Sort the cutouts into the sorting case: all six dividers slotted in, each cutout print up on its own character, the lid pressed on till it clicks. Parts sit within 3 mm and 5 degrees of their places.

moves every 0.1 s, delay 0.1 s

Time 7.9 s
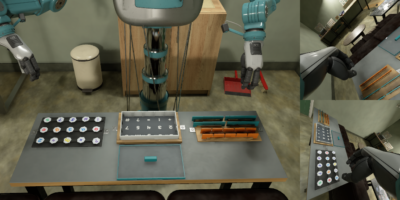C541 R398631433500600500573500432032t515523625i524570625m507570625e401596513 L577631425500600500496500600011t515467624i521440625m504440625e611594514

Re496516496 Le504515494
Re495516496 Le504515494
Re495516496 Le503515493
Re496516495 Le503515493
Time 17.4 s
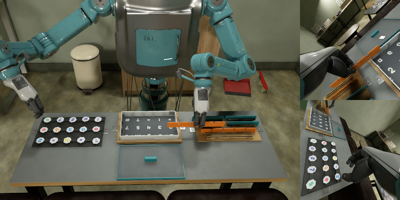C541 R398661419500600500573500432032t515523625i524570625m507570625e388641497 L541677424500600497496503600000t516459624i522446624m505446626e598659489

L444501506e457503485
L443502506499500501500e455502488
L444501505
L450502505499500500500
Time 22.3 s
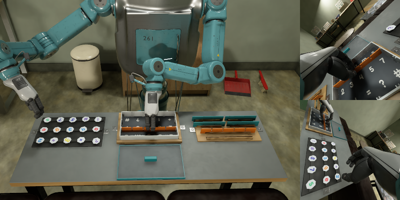C541 R398661419500600500573500432032t515523625i524570625m507570625e388641497 L500684428499600495496505600013t514467624i521439625m504439625e564661482

L543492499501500500500
L551498499
L553499500501500500500
L552499499e544498511
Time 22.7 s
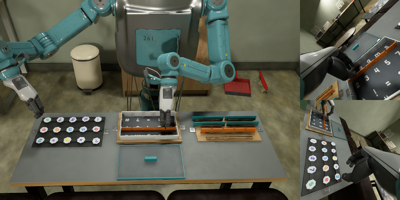C541 R398661419500600500573500432032t515523625i524570625m507570625e388641497 L516680428499600496497504600013t514467624i521439625m504439625e577662483

L552500499502500499500e544495512
L553499499
L553499499
L553500500501499500500
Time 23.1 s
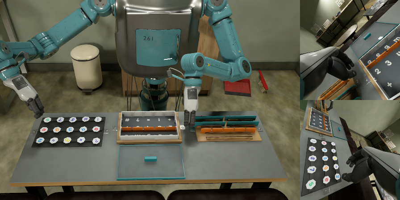C541 R398661419500600500573500432032t515523625i524570625m507570625e388641497 L538679428499600497497503600013t514467624i521439625m504439625e595660489

L553500499
L553499499501500500500
L552500499
L548504500501500499500e532484523
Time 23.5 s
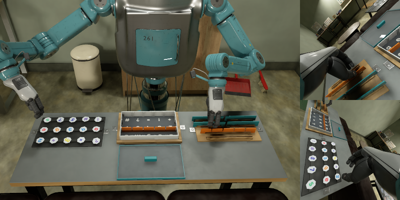C541 R398661419500600500573500432032t515523625i524570625m507570625e388641497 L560679428499600498497502600013t514467624i521439625m504439625e611657498

L542509500
L526517499501500500500
L510523500
L501521500
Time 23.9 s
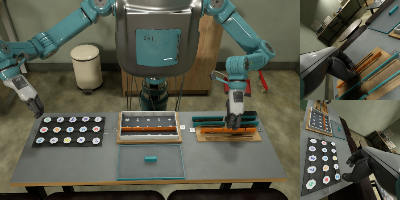C541 R398661420500600500573500432032t515523625i524570625m507570625e388641497 L577683428500600500497500600013t514467624i521439625m504439625e622652507

L499515500
hold
hold
L500500500
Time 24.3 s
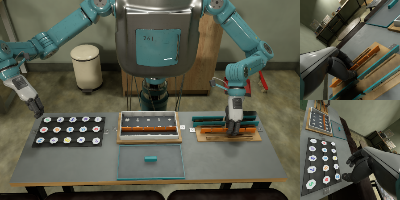C541 R398661420500600500573500432032t515523625i524570625m507570625e388641497 L577689428500600500497500600013t514467624i521439625m504439625e621654509

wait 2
Lt501490498i500507498m500505500
hold
Lt501490498i500507498m500505500
Lt501492499i500506499m500503500
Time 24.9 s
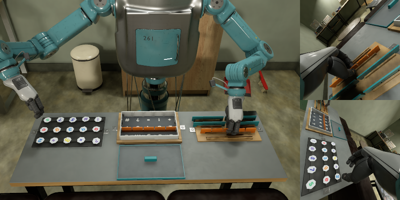C541 R398661419500600500573500432032t515523625i524570625m507570625e388641497 L577689428500600500497500600001t515460623i521445623m504443625e621654509

Lt501491498
Lt501490498m500503499
Lt502487496i499508497m500504499
Lt502485494i499509496m500505498
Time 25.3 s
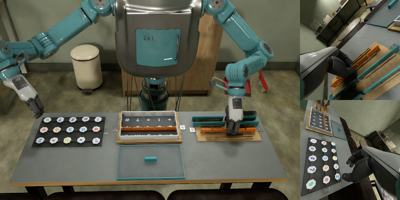C541 R398661420500600500573500432032t515523625i524570625m507570625e388641497 L577689428500600500497500600000t515458624i522445624m504444626e621654509

Lt503482492m500506497
Lt502483492m500507496
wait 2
L500494500m501502499
L500489500m501503498
